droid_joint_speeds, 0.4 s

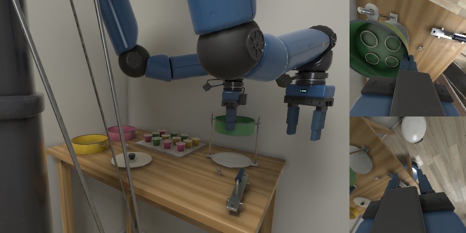R joints -6 12 92 0 -104 6, 509 -170 182, 0 0 -100, 0 -100 0, 50. L joints -22 12 88 0 -100 -35, 478 53 154, 0 0 -100, -84 -55 0, 4. Torso joints 845. Base. Camera -47 -449 317, 51 84 -19, 86 -51 2

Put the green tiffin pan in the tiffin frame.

[0.00, 0.00, 0.00, 0.00, 0.00, 0.00, 0.47, 0.00, 0.05, -0.63, 0.00, 0.59, 0.00, 1.00, 0.000, 0.000, 0.000, 0.000]
